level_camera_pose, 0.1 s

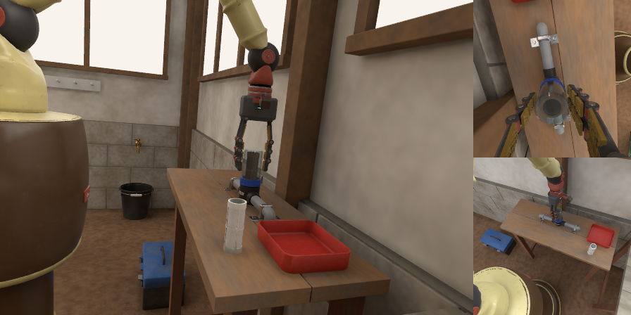R 58 157 831, 0 100 0, -98 0 -17, 61. Camera 270, 2 17 98, 100 -10 0
R515539458500600500402500483061

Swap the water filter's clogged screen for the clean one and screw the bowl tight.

R514539458500600499404500528061
